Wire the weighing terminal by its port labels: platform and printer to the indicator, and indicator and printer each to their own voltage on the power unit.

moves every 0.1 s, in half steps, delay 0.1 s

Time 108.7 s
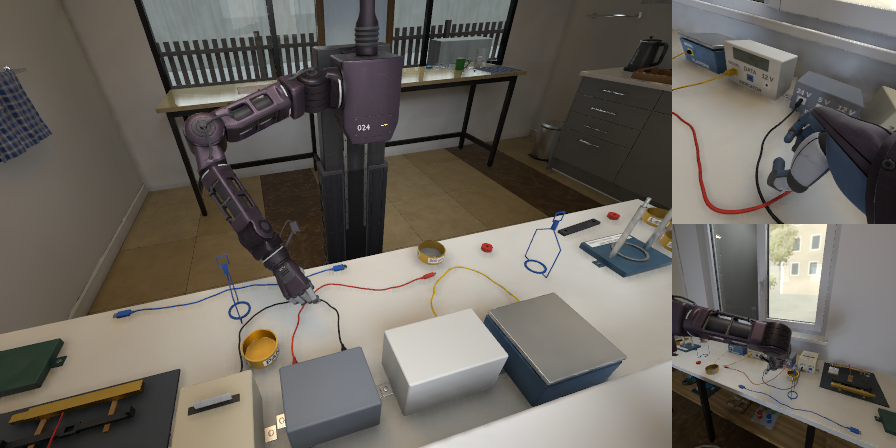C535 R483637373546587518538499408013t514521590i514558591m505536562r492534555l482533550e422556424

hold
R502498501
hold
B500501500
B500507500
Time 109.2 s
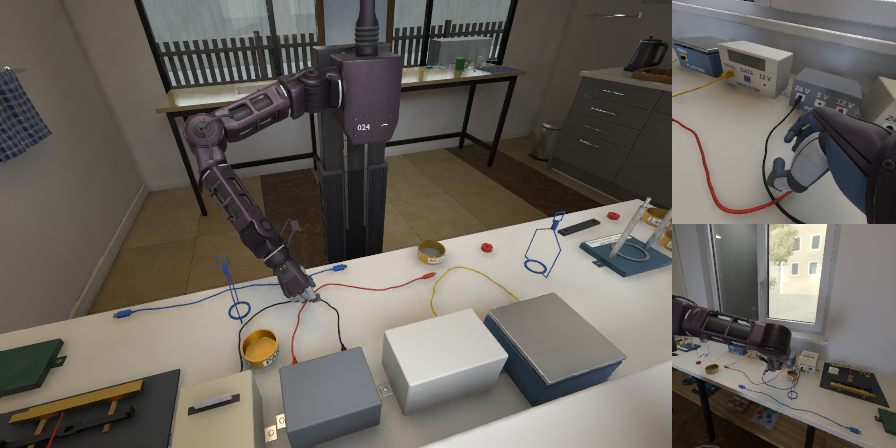C535 R484637374549585519535501406013t514521590i514558591m505536562r492534555l482533550e421557426

B499517501
B499530502
B498542502
B498552502
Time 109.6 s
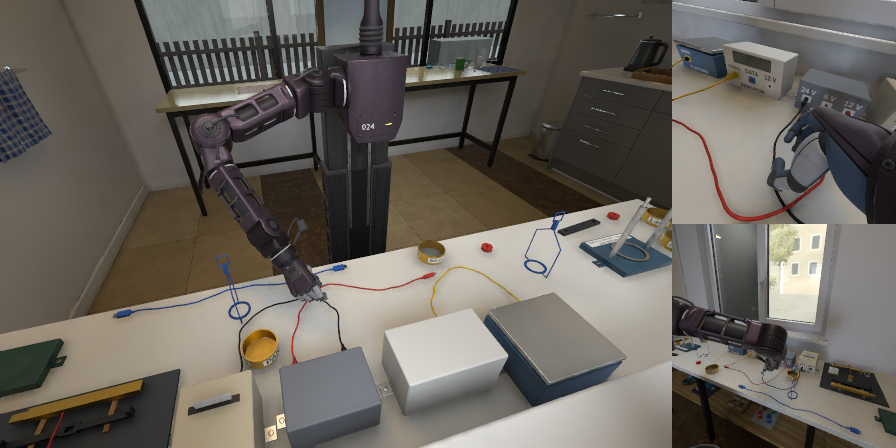C535 R490638376549585519535501406013t514521590i514558591m505536562r492534555l482533550e428557427

B497558503
B497563503
B497565503
B497564503
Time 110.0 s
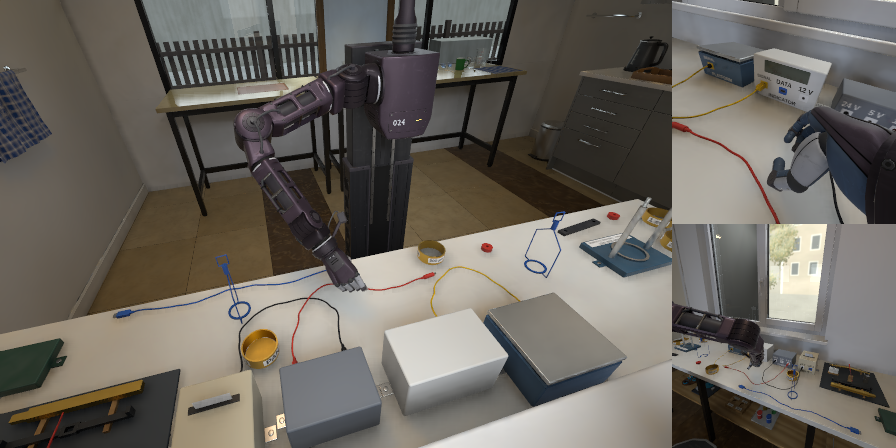C535 R515637383549585519536501407013t514521590i514558591m505536562r492534555l482533550e452557434

B497560503
B498555502
B498546502
B498536502
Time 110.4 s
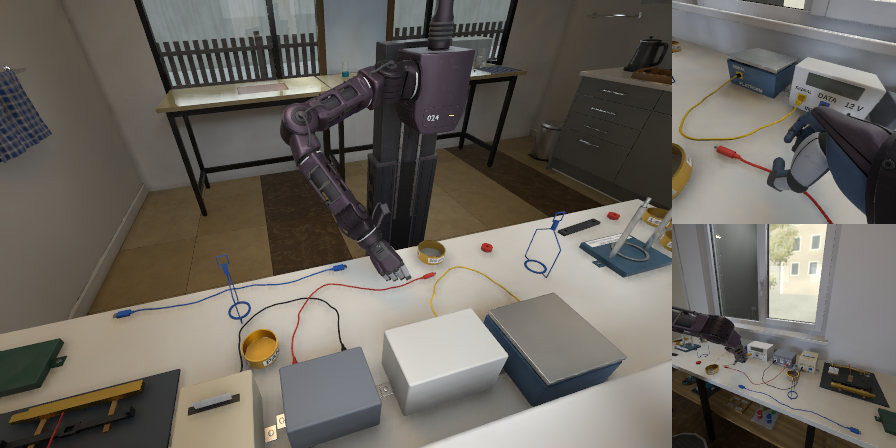C535 R541637391548585519537501407013t514521590i514558591m505536562r492534555l482533550e477557441

B499524502
B500512501
hold
hold
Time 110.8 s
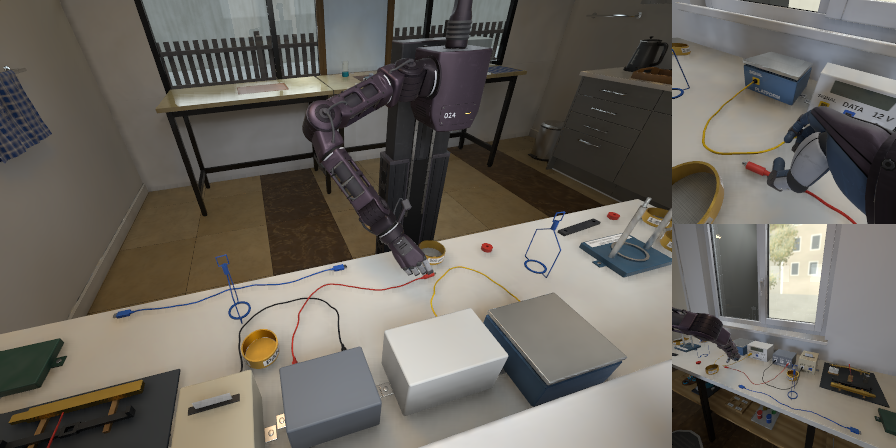C535 R553637394548585520537501407013t514521590i514558591m505536562r492534555l482533550e488557444

hold
hold
hold
hold
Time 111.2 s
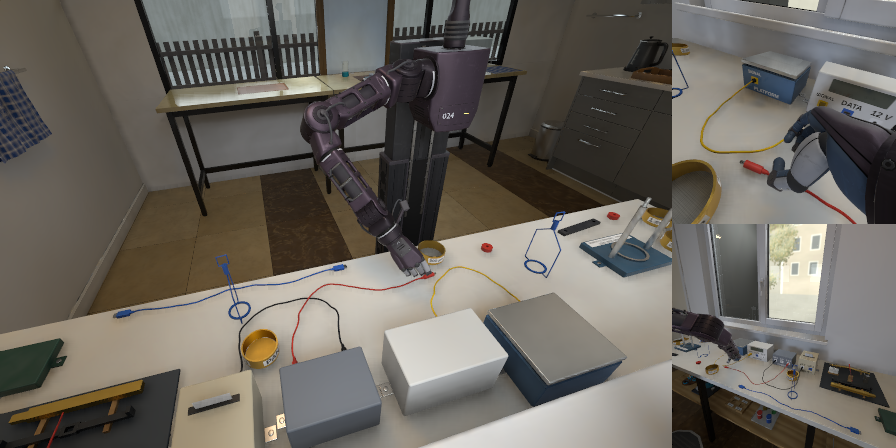C535 R552637394548585520537501407013t514521590i514558591m505536562r492534555l482533550e488557444

hold
R511518508
R523536516
R529548521500498500500
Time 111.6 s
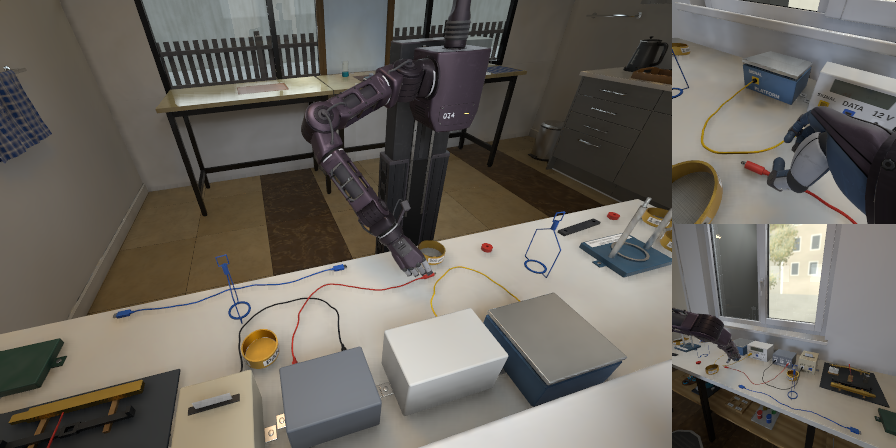C535 R553639394548585520537501407013t514521590i514558591m505536562r492534555l482533550e489558444

R528546520
R518540515
R511530508
R507524505
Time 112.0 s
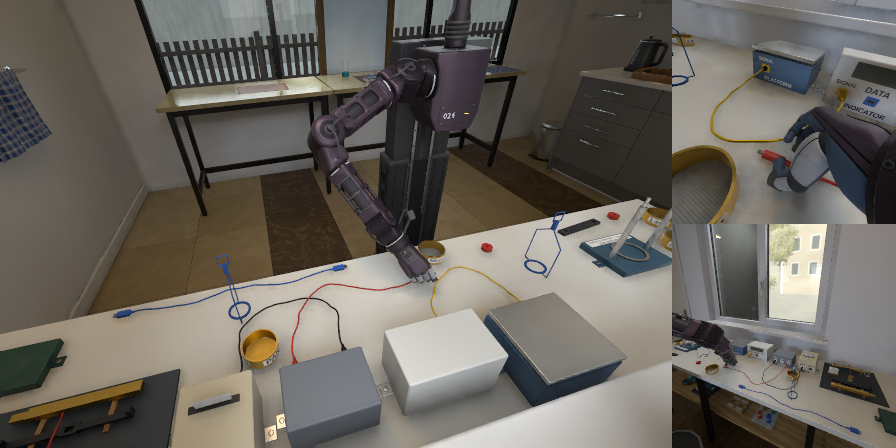C535 R558648398548585520538501407013t514521590i514558591m505536562r492534555l482533550e492566443

R503520502
R502512501
hold
hold
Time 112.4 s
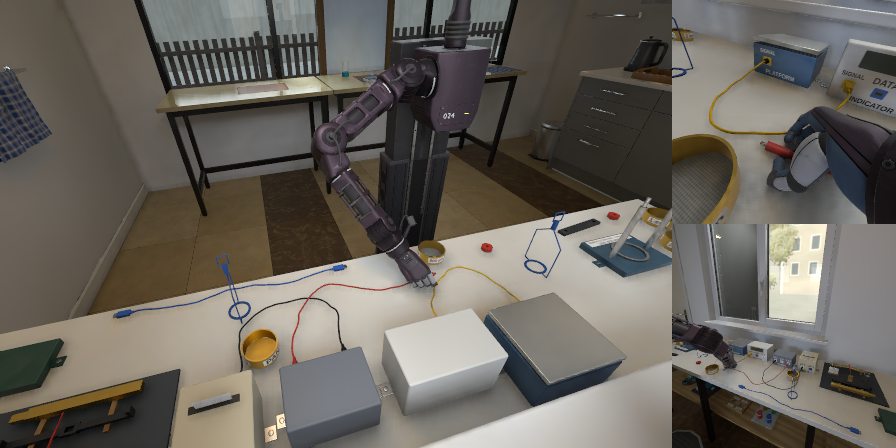C535 R558653398548585520538500407013t515521590i514558591m505536562r492534555l482533550e493571444

Rt500504500i500496500
hold
Ri500496500
Rt499503500i500496500
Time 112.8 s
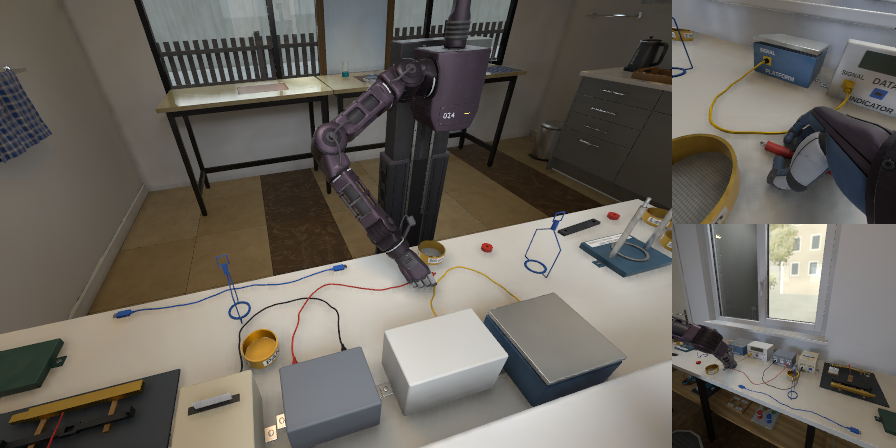C535 R558653398548585520538500407009t515524590i515554591m505536562r492534555l482533550e493571444

Ri500496501
Ri500496501
Rt499497500i500496500
Ri501495500
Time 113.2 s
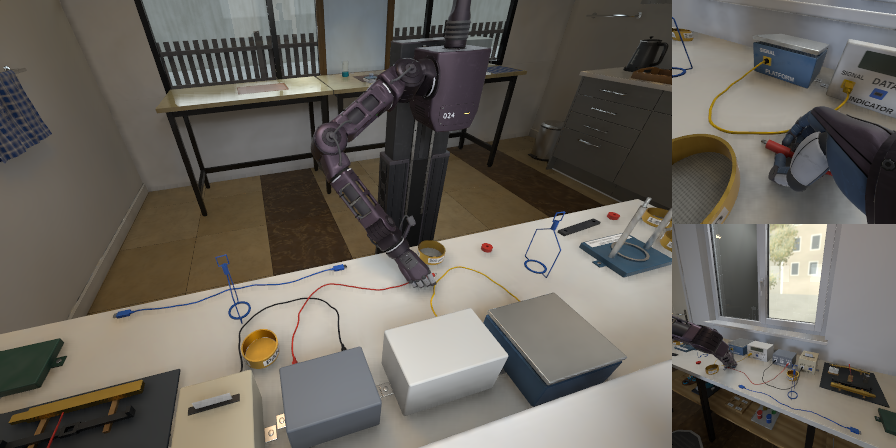C535 R558653398548585520538500407005t515526590i515551592m505536562r492534555l482533550e493571444

Ri501495500
Ri501495501
Rt500500501i499500500
Rt500504499i500498498r500500499l500500499
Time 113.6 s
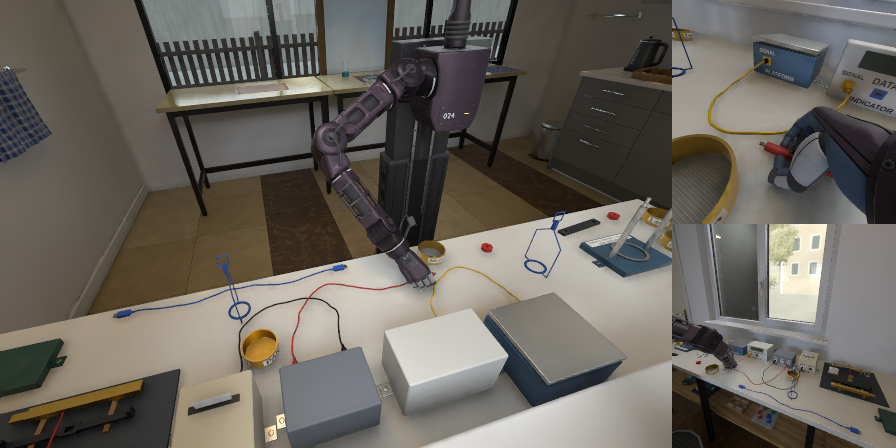C535 R558653398548585520538500407005t514523590i516546592m505536562r492534555l482533550e493571444

Rt501508498i501495496m500500498r500500497l500500498
Rt501509497i502492495m500500497
Rt500507497l501500498
Ri501492496m500500497r500500498l501500498
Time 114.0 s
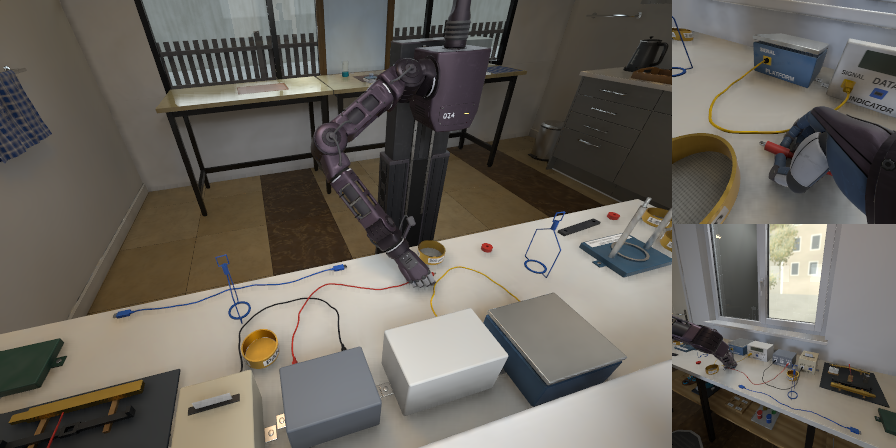C535 R558653398548585520538500407002t515526590i517546591m505536560r492534553l482533548e493571444

Rt500506498m500500497r500500498
Rt501507498r500500498l500500498
Rt501508497i496491495m500500497r500500498l500500498
Rt501509496r500500498e498510510
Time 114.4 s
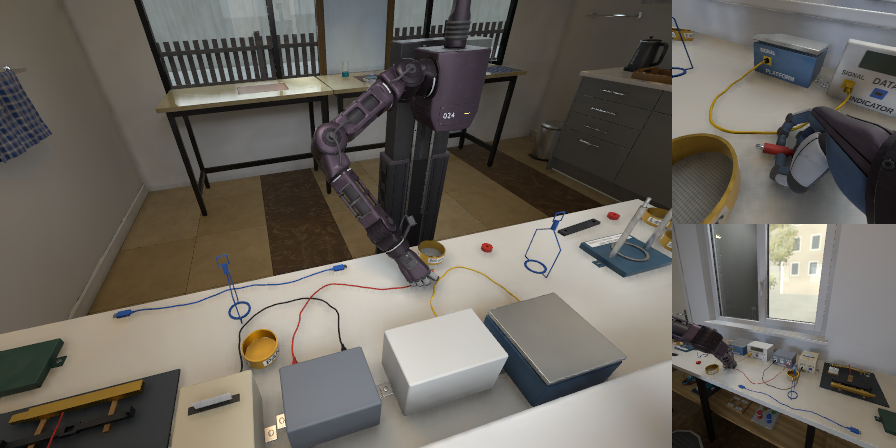C535 R558653399548585520538500407002t514526590i521545592m505536557r492534551l483533546e493571444

Rt501510496i496491495m500500498r500500498l500500498
Rm500501498l500501498e495514514
hold
Ri500490494r499501499e496518519
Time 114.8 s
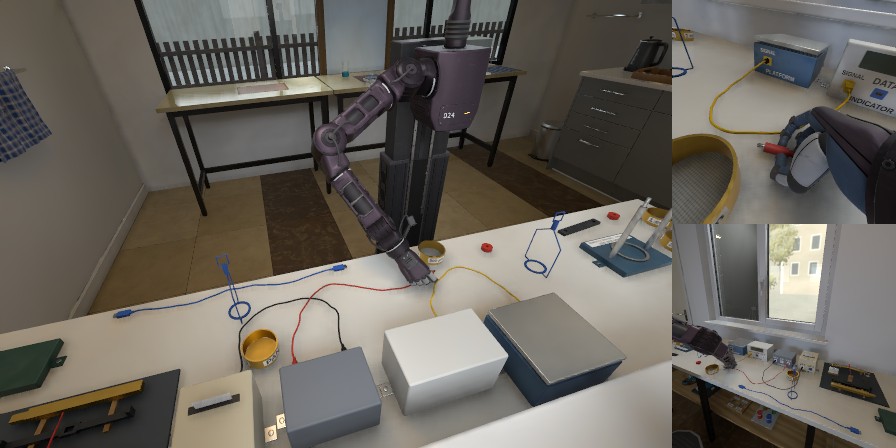C535 R559653398548585520538500407002t514527590i518545592m505536554r492534548l482533544e492572446

Re497526525
Re496526527
Re497526525
hold
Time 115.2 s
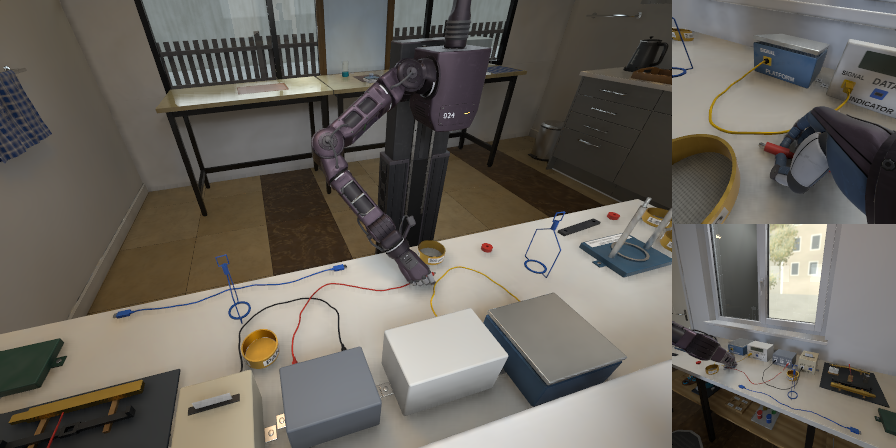C535 R558653398548585520538500407002t514527590i516545592m505537553r491535548l482534543e492576450

R502498501
R502488501500502500500
R500472500500504500500m500501499r500501499l500501499e488484504
R496462499502514501500t501506497i502492496e483482510
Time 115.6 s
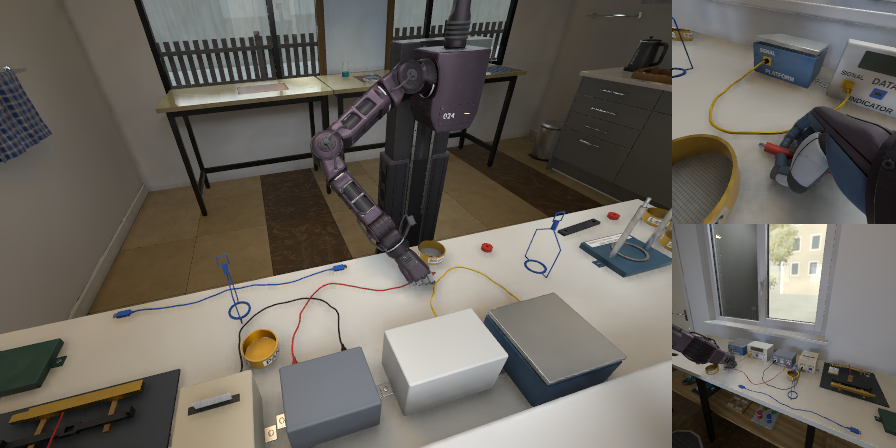C535 R558652398548585520537501407002t514527590i516545592m505537553r491535548l482534543e491577452

R491460496506526502500t501504498i501494497l500501500e479486522
R487458494508532503500m500500501r500501500e482498529
R476460486509540504500l500500501e484500530
R463460476509548504500t501505498i501493496e486494524
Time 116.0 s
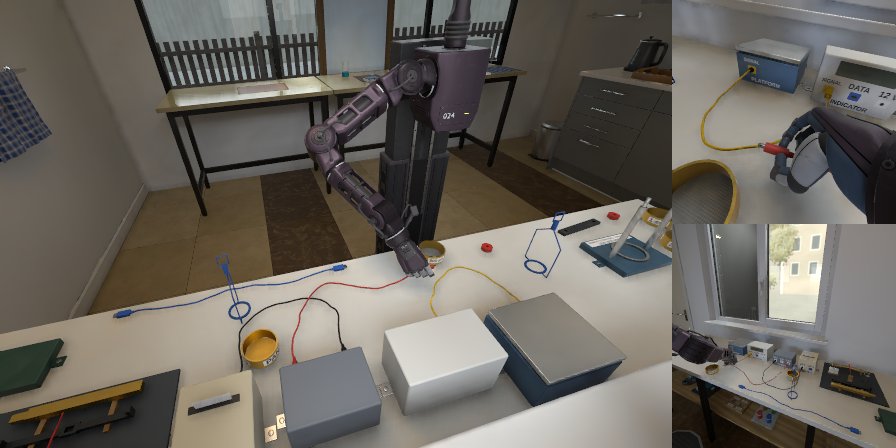C535 R556644397550585515522504403003t514526590i516545593m505538552r491535547l482535543e487575456

R456468472512552501500
R456480472514554498500i501494496
R456490472512554496500t500505498
R452494471512554496500i501493496
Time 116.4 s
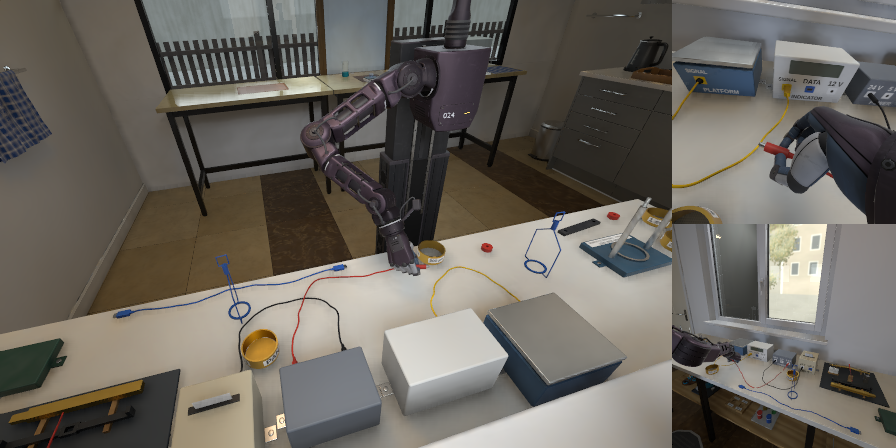C535 R547637391553585504486513402003t515526590i516545593m505538553r491536547l481535543e485574460

R449498469512552496500t500507498
R447500465512552496500t500505499i501494497
R449500464514554498500
R454500465514554498500t501505498
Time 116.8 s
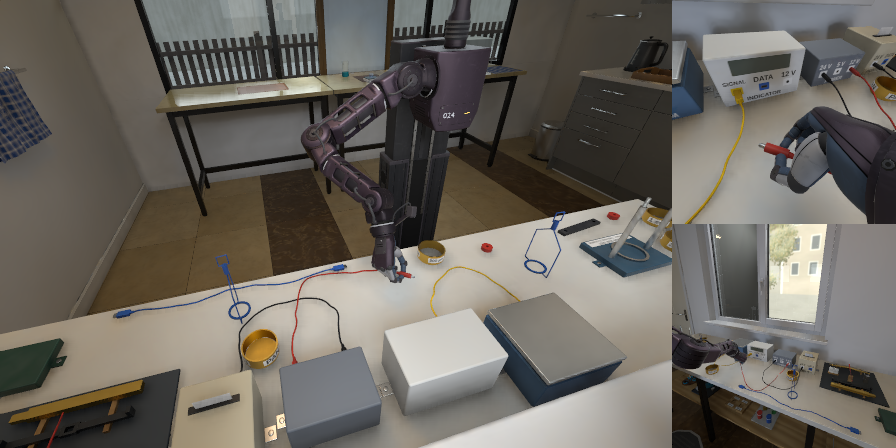C535 R536636384554584490450523417003t514526591i515546592m505538553r491536547l481535543e486576461

R458500463512552496500t501506497i501493496
R461502458511550495500t501507497
R464504447507552493500t501506497
R471508440507552490500t501507497i502492495l500500499
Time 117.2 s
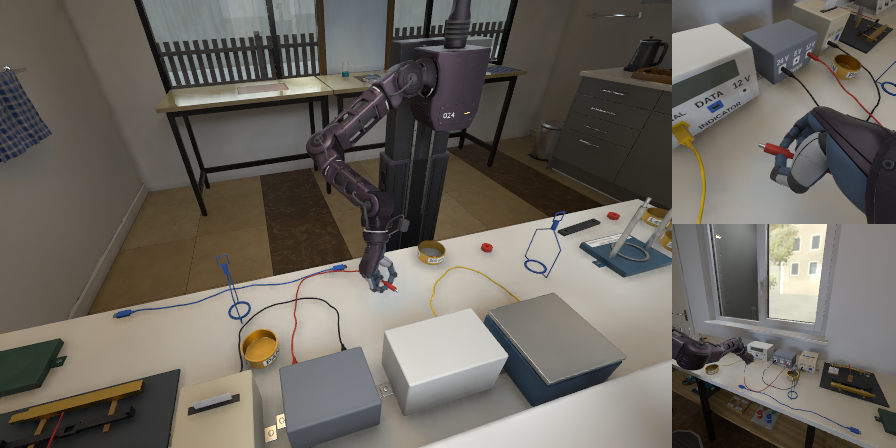C535 R525637373550583476421533448003t514526591i515545592m505538553r491536547l481535543e492582455

R480508445506548492500t501508497
R487506452506542495500t501509496i502491494m500500499
R495504469503526495500t502510496i500490494e529506469
R501500488501510498500t502510495
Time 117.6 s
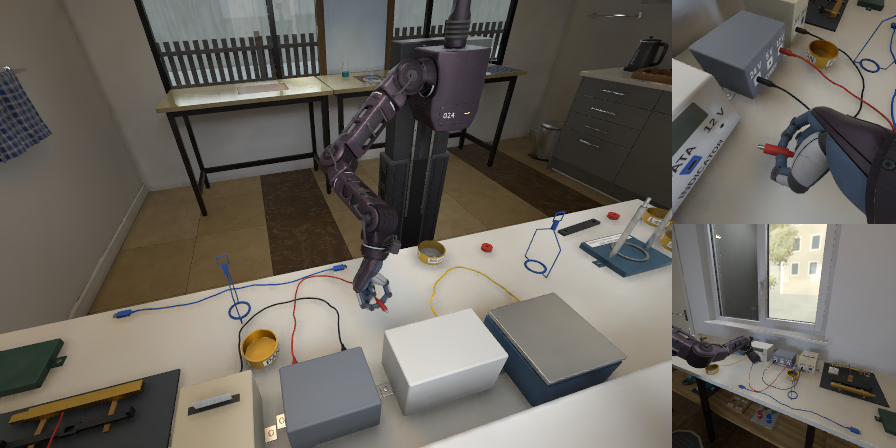C535 R521639362546582465411540478003t513526590i516545592m505538553r491536547l481535543e502586447

R500498500t502508496i501492495
Rt502505498i501494497
Ri501495497m500500501l501500501
hold
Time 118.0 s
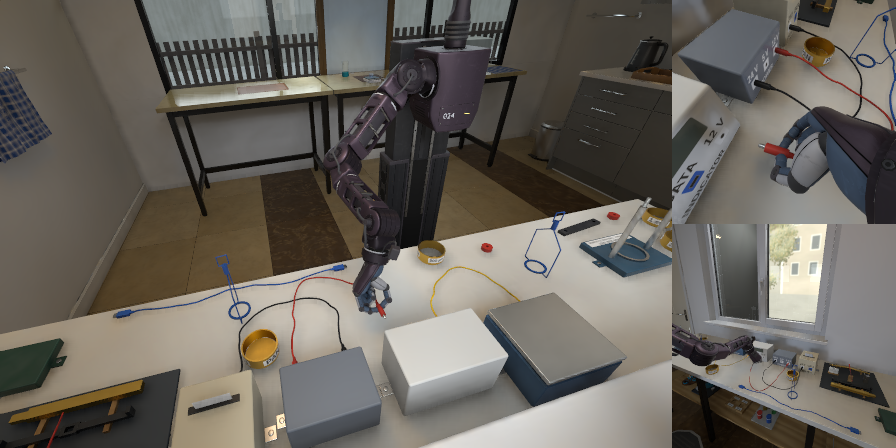C535 R520639361545582464411541480003t514526590i516545592m505538552r491536547l481535543e502586447

R507504490497502500500i500495497r500500501
R512514472496504499500t501504498m500499501
R517520458494506498500m500499502r500499501l500499501
R519520455493508500500r500499501
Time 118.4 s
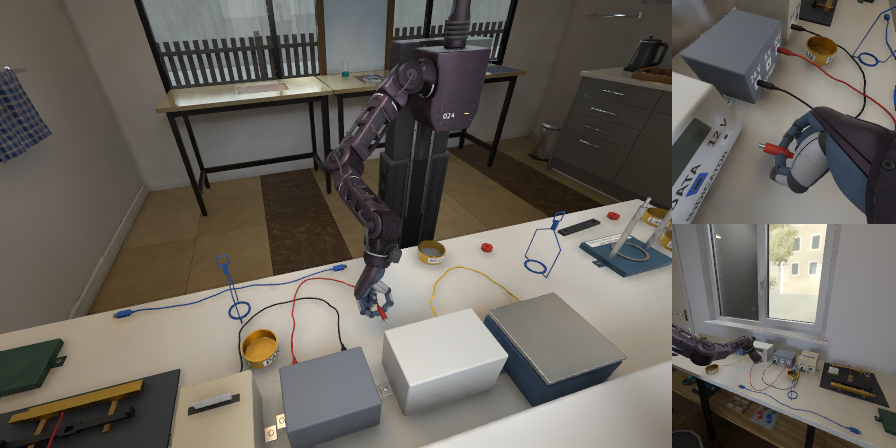C535 R521640358545581462411540481003t514526591i516545592m505538553r492536548l482535543e505587445

R517516463494506501500t501505498
R512512472i501494497
R506506485m500501499r500501499
Rt500504499i500495498
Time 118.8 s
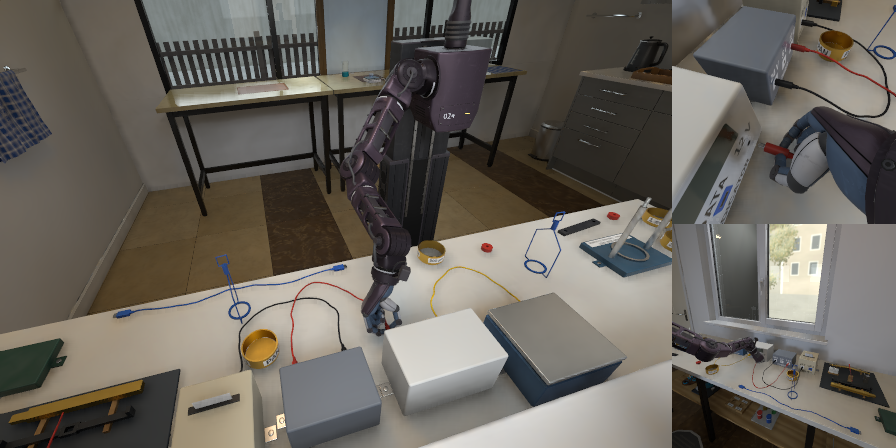C535 R525644350544579458410540483003t514526590i516545592m505537555r492535549l482534544e514589439

Rm500500501r500500501
Ri501495497l501500501
hold
Rt501504498
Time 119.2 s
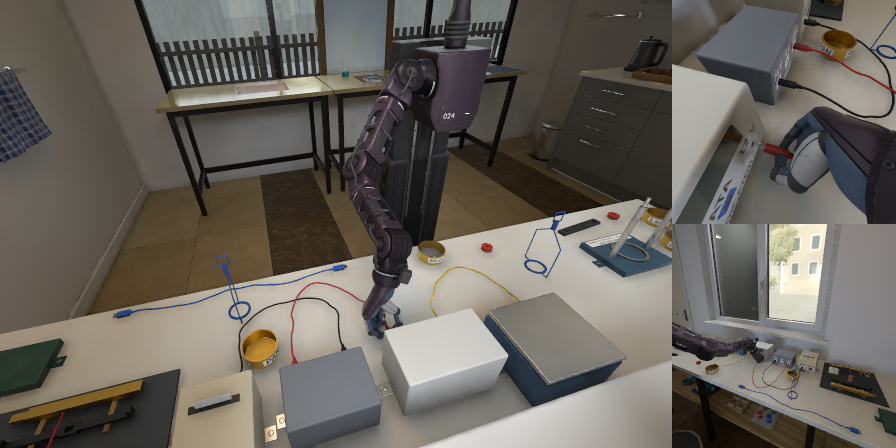C535 R525645349544579458410540483003t514526591i515545593m505537555r492535549l482534545e515589438

R503498500498498499500t501505498i501494497
R503496495498496499500
R503496495498496499500m500500499r500500499l500500499
R503496495
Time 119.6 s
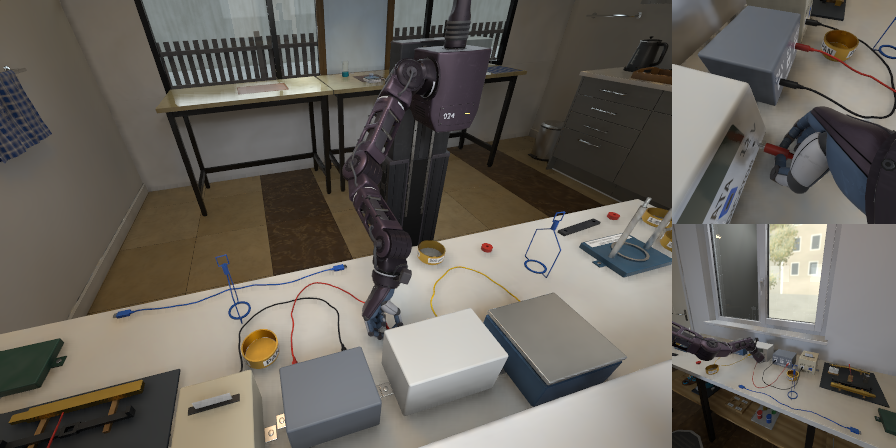C535 R525644348545579458410540481003t514526591i515545593m505537556r492535550l482534545e515589438

R503498495500498500500
R503498495
R503498495
R505498493
